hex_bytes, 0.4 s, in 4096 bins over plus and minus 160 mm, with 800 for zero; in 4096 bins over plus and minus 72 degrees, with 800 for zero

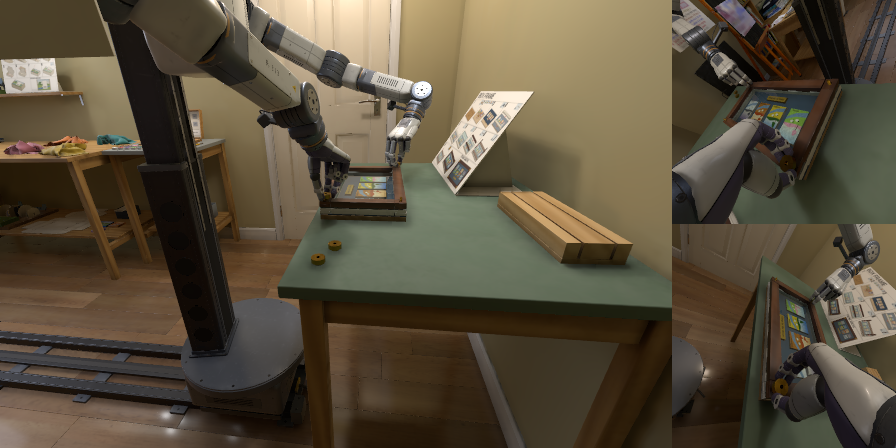R -31 215 681, -1 100 0, 55 1 84, 17, tips 15 30 124, 24 63 126, 6 63 125, -10 42 56, -22 42 51. L 193 215 996, 0 100 0, 69 0 73, 17, tips 15 -30 124, 24 -62 125, 6 -62 125, -10 -42 56, -22 -42 51. Base. Camera 1078, -1 40 92, 100 3 0

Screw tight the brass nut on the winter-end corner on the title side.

7FE8068007FC7F6BFEF8E8008008008008008008008008008008008008008008007FC80280B7FB7F6BF7FA080282280C7F97F67FE8017E680D8037F47F0800800800800800800
